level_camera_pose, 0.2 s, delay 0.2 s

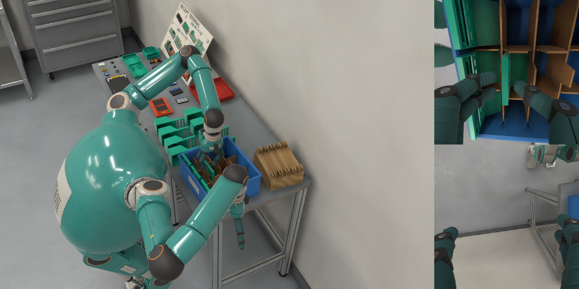R 52 1159 818, -1 100 0, -34 0 94, 126, tips 0 -75 146, 12 74 147, -12 74 147. L -25 1271 1190, -8 100 -3, 89 8 44, 23, tips 0 18 145, 12 -22 146, -12 -21 146. Base. Camera 2201, 0 70 72, 100 0 0
R513790454499600500466500594126t500500500i500500500m500500500 L494818547492600497589508544023t500500500i500500500m500500500 B500500500

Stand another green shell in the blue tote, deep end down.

L493811560493600497581508559020i500504500m500503500
